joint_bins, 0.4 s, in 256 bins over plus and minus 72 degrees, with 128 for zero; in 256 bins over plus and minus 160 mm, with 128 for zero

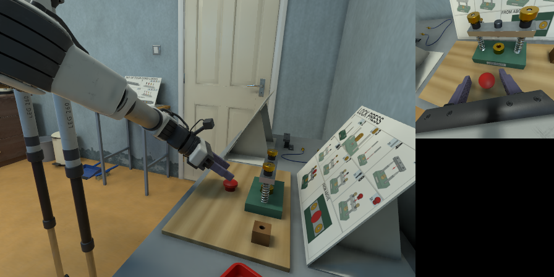R joints 26 96 -119 131 13 -62 -77, 668 289 75, 68 45 -58, 56 -83 0, 63. Torso joints 648. Base. Camera 901 -260 352, -46 84 -29, 87 49 4

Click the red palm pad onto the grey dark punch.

127 126 126 125 126 129 128 145 128 128 128 128
